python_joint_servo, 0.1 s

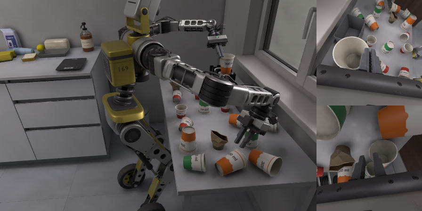R joints 92 83 -113 94 -87 99 8, 268 -489 817, -50 -2 -87, 3 -100 0, 20. L joints 91 26 -89 70 -43 68 -69, 511 -8 991, -18 -77 -62, -97 23 -1, 4. Torso joints 353. Base. Camera -296 -1024 1431, 33 79 -51, 92 -40 -4
right.servo_j([1.603, 1.454, -1.965, 1.637, -1.516, 1.726, 0.147])
right.gripper.move(0.020)
left.servo_j([1.586, 0.458, -1.548, 1.219, -0.746, 1.180, -1.202])
left.gripper.move(0.004)
torso.move(0.353)
base.move(0.000, 0.000, 0.000)

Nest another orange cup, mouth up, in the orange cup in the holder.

right.servo_j([1.582, 1.461, -1.975, 1.647, -1.523, 1.699, 0.150])
left.servo_j([1.546, 0.454, -1.559, 1.217, -0.765, 1.159, -1.226])
left.gripper.move(0.000)
